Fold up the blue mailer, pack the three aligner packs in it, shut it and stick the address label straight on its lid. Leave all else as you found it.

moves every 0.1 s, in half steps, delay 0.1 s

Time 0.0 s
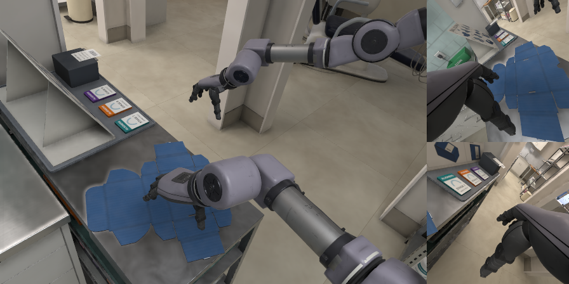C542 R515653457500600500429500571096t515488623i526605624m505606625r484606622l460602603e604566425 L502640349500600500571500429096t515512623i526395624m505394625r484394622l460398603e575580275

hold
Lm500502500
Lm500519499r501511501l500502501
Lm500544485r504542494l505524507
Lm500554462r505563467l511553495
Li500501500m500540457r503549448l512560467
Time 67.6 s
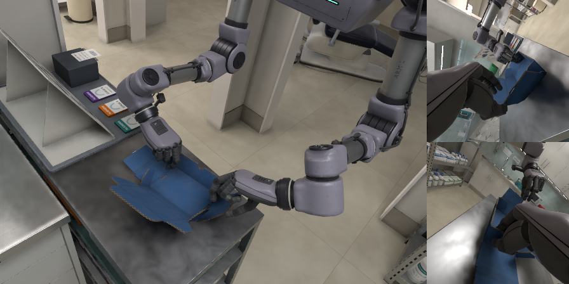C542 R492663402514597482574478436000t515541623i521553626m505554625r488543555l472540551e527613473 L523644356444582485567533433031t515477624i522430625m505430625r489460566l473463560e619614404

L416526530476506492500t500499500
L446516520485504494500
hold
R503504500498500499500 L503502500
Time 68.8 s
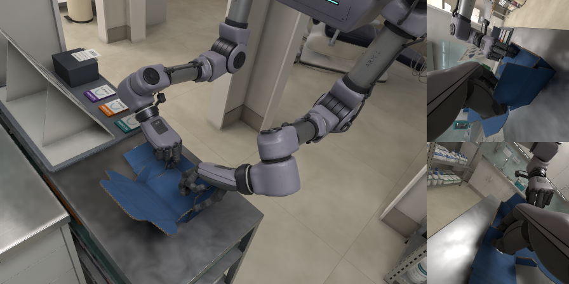C542 R492664402513597481573477436000t515540623i521552625m505555625r488543555l472540551e527613474 L508649361447581474565518426031t515476625i523430625m505430625r489460566l473463560e596614417

hold
hold
L505486494
L511470488500502500500
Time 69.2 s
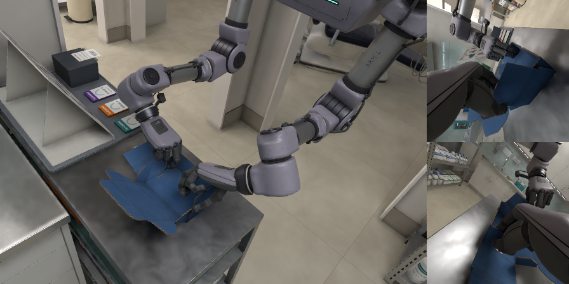C542 R492664402513597481573477436000t515540623i521552625m505554625r488543555l472540551e527613474 L508649361447581474565518426031t515476625i523430625m505430625r489460566l473463560e596614416

L515462483
L513464485501502498500
L512464487t500499499
L509468487
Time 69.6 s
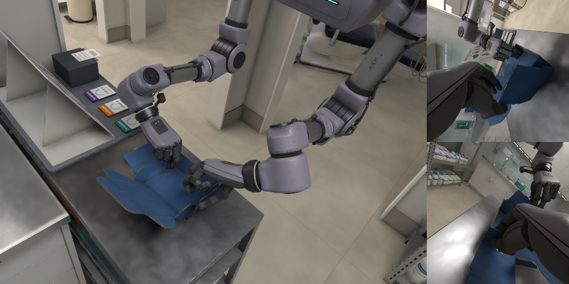C542 R492663402513597481574477436000t515540623i521552625m505554625r488543555l472540551e527613474 L510641358448581475564518425030t515476625i523430625m505430625r489460566l473463560e598615413

L504482495t500501500
L495498504
L489522512
L487542515
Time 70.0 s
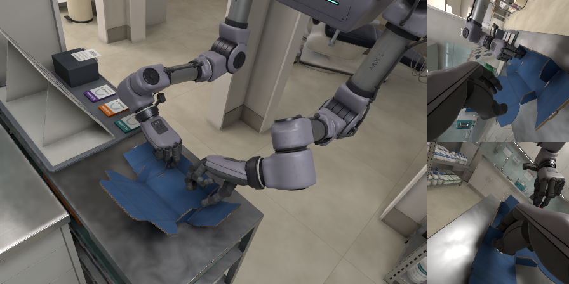C542 R492664402513597481574477436000t515540623i521552625m505554625r488543555l472540551e527613474 L511638358448581475564518425031t515476624i523430625m505430625r489460566l473463560e598615411

L485552517
L485550517501500498500
L490532510
L496512505500500500500
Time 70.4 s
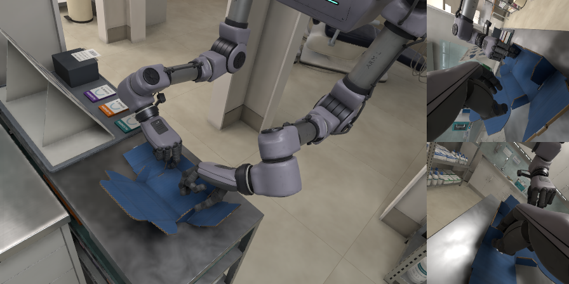C542 R492664402513597481574477436000t515540623i521552625m505554625r488543555l472540551e527613474 L508648361448582476564518425031t515477624i523430625m505430625r489460566l473463560e596614415

L500502500
hold
hold
hold
L502510501t500498500i500502500m500502500
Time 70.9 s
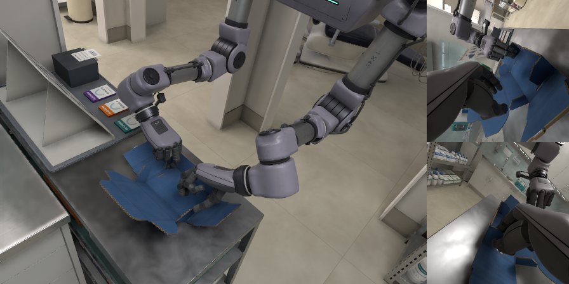C542 R492664402513597481574477436000t515540623i521552625m505554625r488543555l472540551e527613474 L507649361448582476564518425031t515477624i523430625m505430625r489460566l473463560e596614415

L502522501t500495500i500504500m500505500
L502528501i500504500
L501528498t500496500i500505500m500505500
L500528500t500496500i500505500m500505500
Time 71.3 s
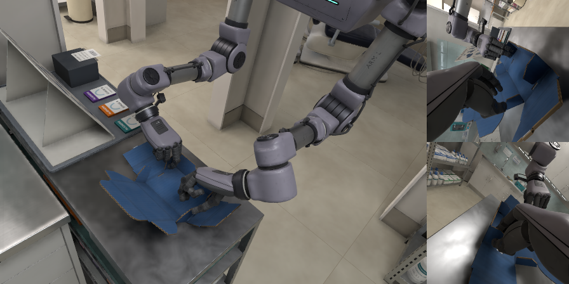C542 R492664402513597481574477436000t515540623i521552625m505554625r488543555l472540551e527613474 L507653361448582476564518425023t515472624i522434625m505435625r489460566l473463560e596614415

L500528500t500496500i500505500m500505500
Rt503511497m500496499 L500526503t500496500i500505500m500505500
L502524501t499496500i500505500m500505500
L502516501t499496500i500505500m500505500
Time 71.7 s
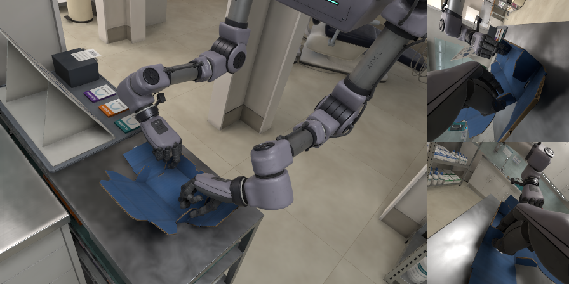C542 R492664402513597481574477436000t515540623i521552625m505554625r488543555l472540551e527613474 L507658361448582476564518425012t515468624i522441625m505441625r489460566l473463560e597614414

Lt500496500i500505500m500505500
Lt500495500i500505500m500505500
Lt500495500i500505500m500505500
Lt500498500i500503500m500501500
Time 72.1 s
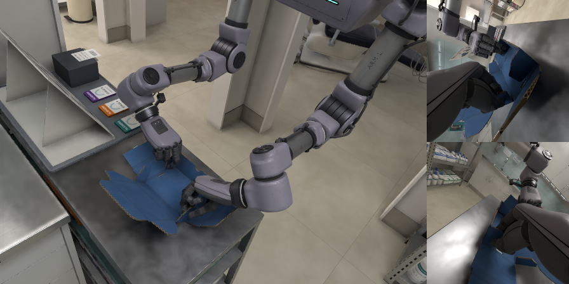C542 R492663402513597481574477436000t515540624i521552625m505554626r488543555l472540551e527613474 L508660361448582476564518425001t515463625i521447626m505447626r489460566l473463560e597614414

L500500500t502489496i500505498m500505497r500500499l500500499
Lt503478490i499510495m500510494r500500497l500500497
Lt504470485i499514492m500514491
Lt504472486i499514493r500500497l500500497
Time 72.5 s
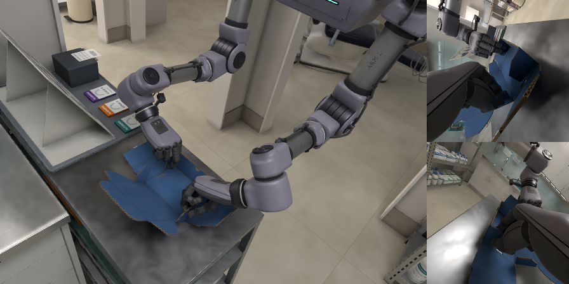C542 R492663402513597481574477436000t515540624i521552625m505554626r488543555l472540551e527613474 L507660361448582476564518425000t515461624i521448625m505448625r489460564l473463558e597614414

Li499515493m500515491r500500497l500500498
Lm500515492l500500498
Lr500500497l500500498
L502500501
L505506506498498503500r500499497l500499498
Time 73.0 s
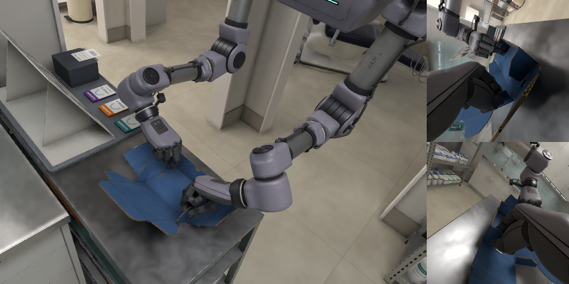C542 R492663402513597481574477436000t515540624i521552625m505554626r488543555l472540551e527613474 L507660361448582476564518425000t514460623i521448625m505448625r489460560l473463555e597614414

L509510514495500504500
R502504501501500498500 L511514518495500504500
L513518517496500505500r500499498l500499498
R500504500505500496500 L515522516
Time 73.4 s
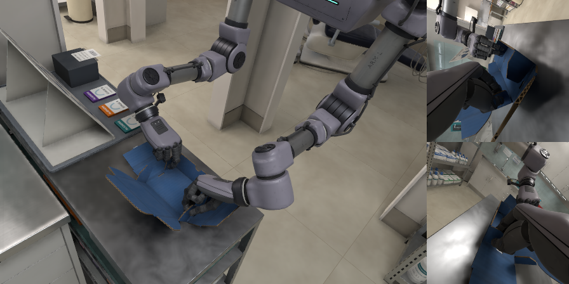C542 R492664402514597481573477436000t515540624i521552625m505554626r488543555l472540551e527613474 L508661363446580473564518425000t514460623i521448625m505448625r488459557l473462553e599614417

R500506500506500495500 L517526517
R497506498511500488500 L514530515
R494508498515500486500 L512530514
R494508498516500485500 L507526510t507474488i499517492m500516491r500499500l500499500
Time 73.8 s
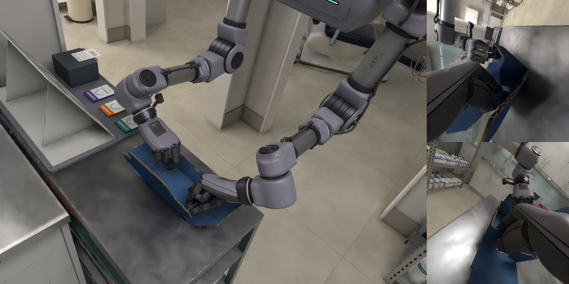C542 R491664402518597486572477435000t515540624i521552625m505554626r488543555l472540551e524613472 L511663365444578472563518425000t512459623i521447625m505448625r488458556l472461551e602615419

R497508498515500486500 L505522506
R497510498514500488500 L504518505
R497510498513500489500
R497510500510500490500 L500514503t508475488
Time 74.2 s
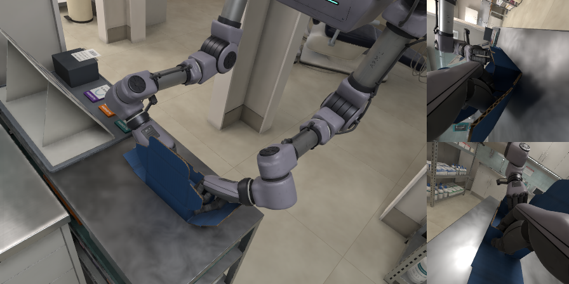C542 R490665401527596496570478432000t516540624i521553625m505554626r488543555l472540551e518611467 L512665366444578472563518425000t513459623i521447625m505448625r488457556l472460551e603615420

R499510502509500492500
R499512502506500495500
R499512502506500495500
R500512503
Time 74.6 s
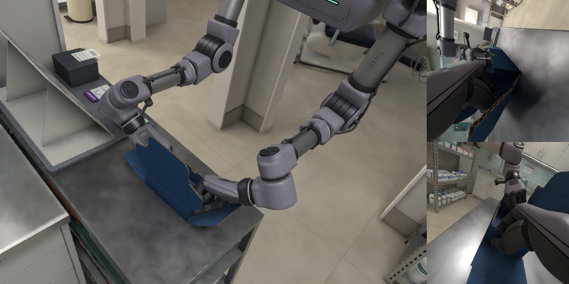C542 R490665401533595502569478431000t516540623i521553625m505554626r488543555l472540551e515609464 L512665366444578472563518425000t513459623i521447625m505448625r488457556l472460551e603615420

Rt500511496i499492497m500493496
hold
R503512502502500497500 Lt509475489i499518492
hold
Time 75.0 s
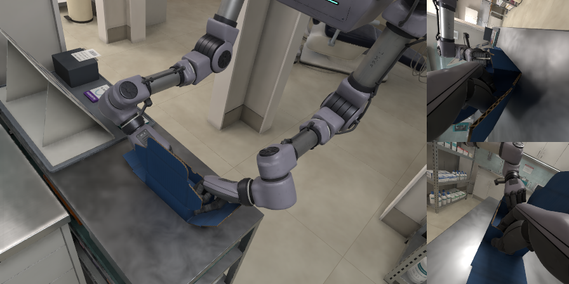C542 R490666401533594502569478431000t516541623i521553625m505554625r488543555l472540550e514609464 L512665366444578472563518425000t513459623i521447625m505448625r488457556l472460551e603615420

Lt507481492i499514494m500512493
L503508502t502493498i500505498m500504498
L506502502502500497500t499500500i500499500m500499500
L505498504502498497500
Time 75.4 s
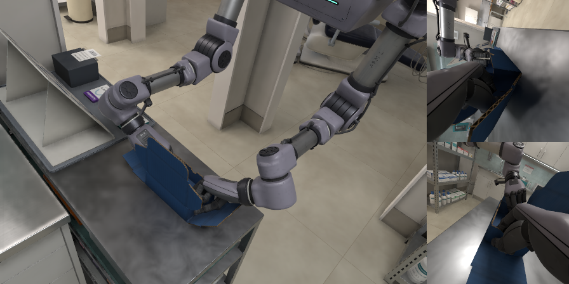C542 R490666401533594502569478431000t516541623i521553625m505554625r488543555l472540550e514609464 L512665366444578472563518425000t514460623i521447626m505447625r488457556l472460551e603615420

L505490504t500500499i500499500
L505464504507496498500t501500499m500500499
L506440499514496498500t501502499i500497499m500498499
R503512502 L507426498518496499500t501507500i501492499m500492499r500501503l500501502
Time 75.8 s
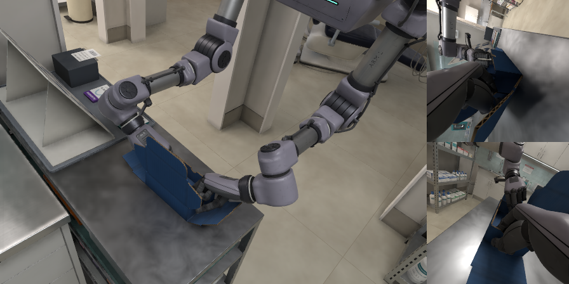C542 R490666401533594502569478431000t516541623i521553625m505554625r488543555l472540550e514609464 L513662367446580473565519426001t513462623i521445626m505445625r488457556l472460551e603615421

L515424493521494498500t501512501i501489500m500487500r500501505l501502505
L527430487520490503500t501513502i501488501m500487501r500501505l501502506
L541438478520488507500t501512501i501489500m500489500r500501505l500501505
L559460467518488509500m500494500r500501505l500500503
